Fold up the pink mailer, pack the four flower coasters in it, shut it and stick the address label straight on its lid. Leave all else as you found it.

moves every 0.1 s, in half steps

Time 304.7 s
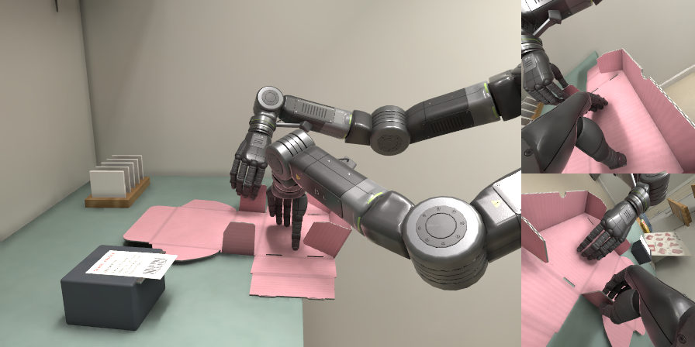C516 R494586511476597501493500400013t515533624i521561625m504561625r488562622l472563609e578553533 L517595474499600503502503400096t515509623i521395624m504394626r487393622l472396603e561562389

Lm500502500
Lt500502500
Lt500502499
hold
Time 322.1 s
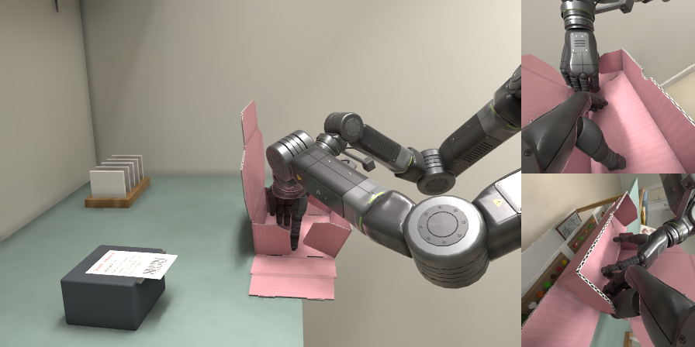C516 R515591505442579521474507404000t516541624i524554626m504552625r488551621l474550609e610583544 L517595475498600503500503400096t513511622i521395624m504393626r487393622l472396603e561563390

R499522484510514494500t505537478m501493496
R498526481512514495500t505539477m500493496r500498499 Lm498507502
R496526485510510494500t505537478i496475487
R495524487507504495500 Lm499508500
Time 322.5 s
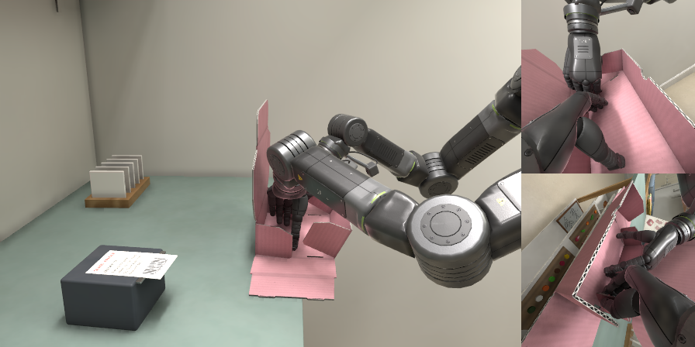C516 R515593504445577531465512407000t516541624i521554626m503551624r488550620l472551609e610584540 L517595474498600504501504400096t512510622i521395624m503392627r487393622l472396603e561562390

Rt505538477i498476488m502491495
Lm499509499
Lt507498501
hold
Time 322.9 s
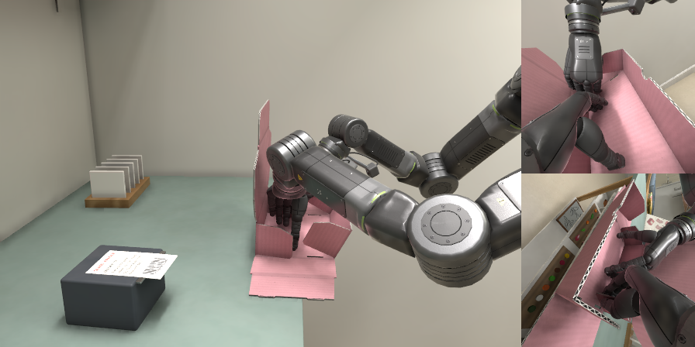C516 R515593504444577531465512407000t516541624i521553626m505551624r488549620l472551609e610584540 L517595474498600503501503400096t512509622i521395624m503394626r487393622l472396603e561562390

Lm501506499
hold
Lm501504499
Lm502502500
hold
Lm502501500
Lm502500500
Lm502499500
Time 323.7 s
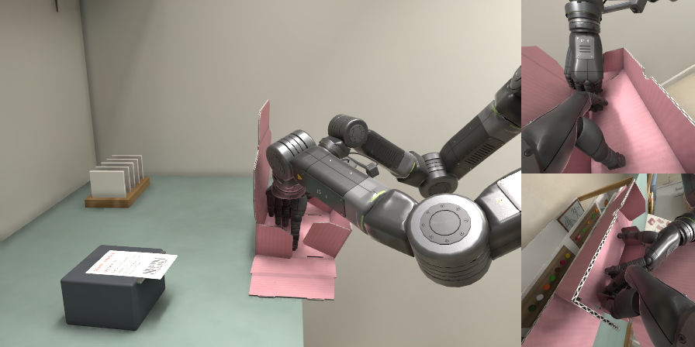C516 R515593503445577532465513407000t515541624i520553626m505551624r488549619l472551609e609584540 L516595474498600503503503400096t513509622i521395624m503397625r487393622l472396603e561562390

hold
Lm503498500
hold
Lm503497500
Lm503496500
hold
Lm502495500
Lt505495502i500502501m502501500r500505500l500503502
L507520495i500505501
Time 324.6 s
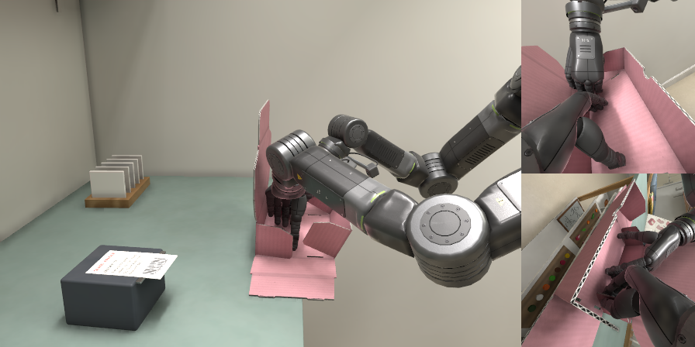C516 R515593503444577532465513407000t515541624i520553626m505551624r488549619l472551609e609584540 L516595474498600503503503400096t514508623i521395624m504397626r487394622l472397603e561562390

L508490493m502502499r500505500
L510450485495504497500m503504500
R497518496503502495500 L510408476492504498500t501500501m502503500
L515394469496502500500t497502500m501501500
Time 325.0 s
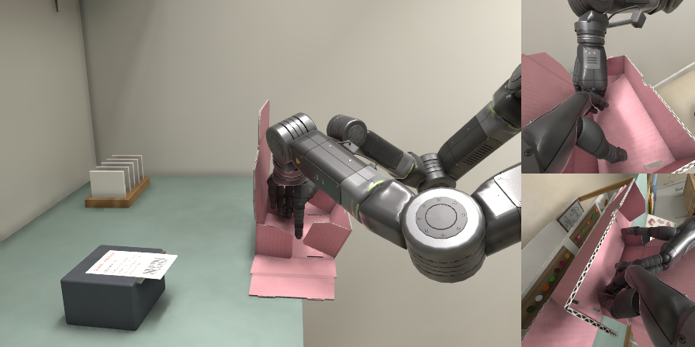C516 R514593502445577532465513407000t515541624i520554626m506551624r488548619l472551609e609585539 L517588471500600499502499400089t518504625i521400625m506399625r487399622l472400604e559558388

R502518501 L520402468502498501500t497503500m499500500
L526430457513492502500m498500500
L534458445523484503500e525522412
L541482435529478505500e544542397
